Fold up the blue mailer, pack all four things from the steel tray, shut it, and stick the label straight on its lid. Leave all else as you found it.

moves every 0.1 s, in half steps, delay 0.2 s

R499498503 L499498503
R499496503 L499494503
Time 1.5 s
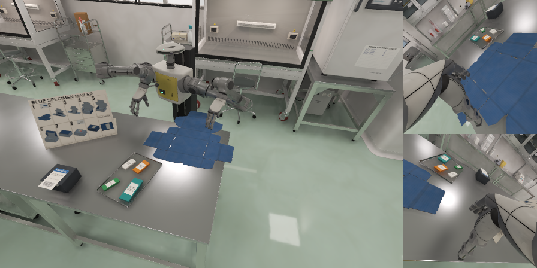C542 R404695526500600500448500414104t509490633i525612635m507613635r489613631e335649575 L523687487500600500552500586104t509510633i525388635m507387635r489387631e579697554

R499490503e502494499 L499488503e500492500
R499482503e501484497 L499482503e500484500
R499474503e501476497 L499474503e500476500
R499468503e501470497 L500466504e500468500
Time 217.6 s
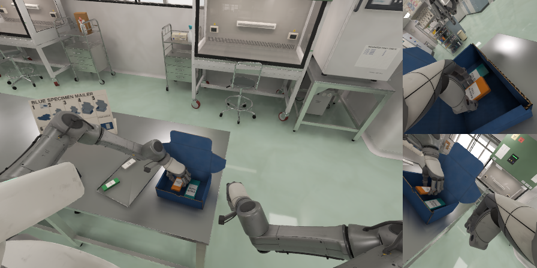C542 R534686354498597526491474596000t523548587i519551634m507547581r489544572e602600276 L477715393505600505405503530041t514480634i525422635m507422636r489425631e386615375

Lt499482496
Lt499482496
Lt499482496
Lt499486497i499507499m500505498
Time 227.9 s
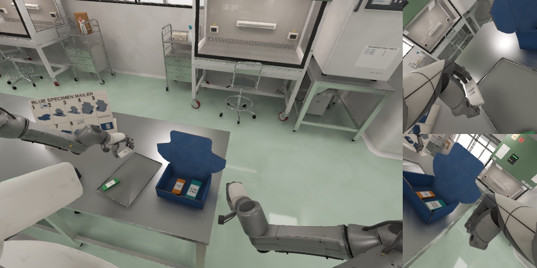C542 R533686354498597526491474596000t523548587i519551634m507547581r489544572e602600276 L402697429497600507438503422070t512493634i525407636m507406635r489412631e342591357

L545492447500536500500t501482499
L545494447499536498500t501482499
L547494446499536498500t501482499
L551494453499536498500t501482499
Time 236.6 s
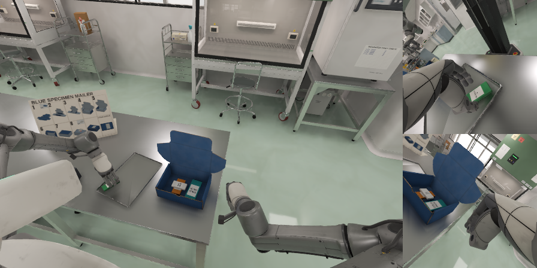C542 R533686354498597526491474596000t523548587i519551634m507547581r489544572e602599276 L388717396508600501431504572049t513482634i525417635m506417635r489416631e340612357

hold
hold
hold
Lt500497501i500503500m500504500r500504500
Lt501496501i500505500m500505500r500505500
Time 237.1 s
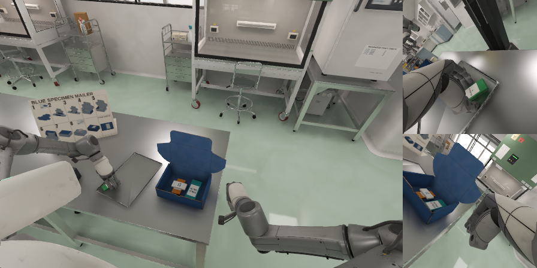C542 R533686354498597526491474596000t523548587i519551634m507547581r489544572e602599276 L388722395507600502430503572049t513482634i525417635m506417635r489416631e342616358

Lt501496500i500505500m500505500r500505500
Lt501495500i500505500m500505500r500505500
Lt501495500i500505500m500505500r500505500
Lt501495500i500505500m500505500r500505500
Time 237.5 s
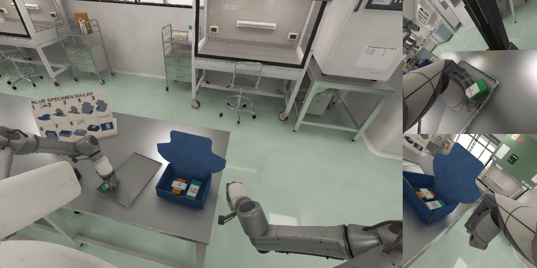C542 R533686354498597526491474596000t523548587i519551634m507547581r489544572e602599276 L387721395507600503430503572042t514480634i525422635m506422635r489421631e342615358

Lt501494500i500505500m500505500r500505500
Lt501494500i500505500m500505500r500505500
Lt501494500i500505500m500505500r500505500
Lt501496500i500501500m500501500r500506500
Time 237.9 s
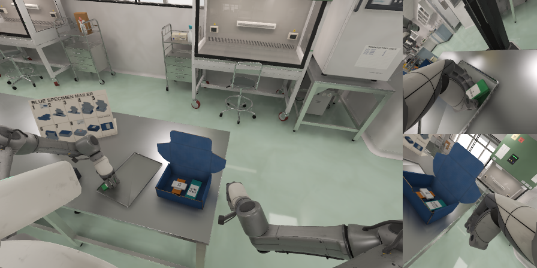C542 R533686354498597526491474596000t523548587i519551634m507547581r489544572e602599276 L388721395507600503430503572033t514477635i525428635m506428635r489428631e342615358

Lt501489498i499503499m500501499
Lt502482496i499506498m500503498r500502499
Lt502479495i499509497m500505498r500503499
Lt502480495
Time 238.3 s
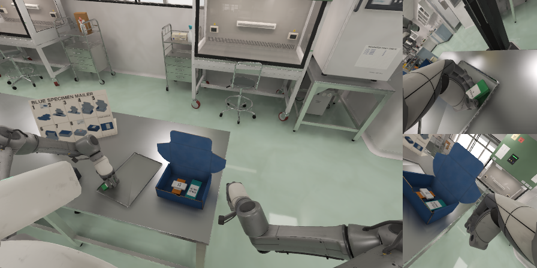C542 R533686354498597526491474596000t523548587i519551634m507547581r489544572e602599276 L388721395507600503430503572031t514476635i525430636m506430635r489432632e342615358

Lt502480495i499510497m500506498
Lt502480495
Lt502480495
Lt502480495
Lt502480495
L500488496t501480495
L500466496t501480495
L501440497t501480495
L501424497t501480495r500504499
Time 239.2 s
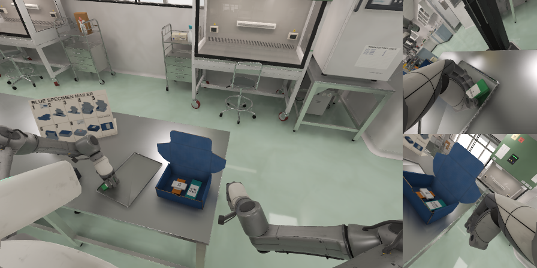C542 R533686354498597526491474596000t523548587i519551634m507547581r489544572e602599276 L388721395507600502430503572029t514475634i525430635m507430635r489432632e341615357

L499416498t501480495e489446492
L500414500t501480495e492448493
L502434499t501480495e495462494
L501468497t501480495
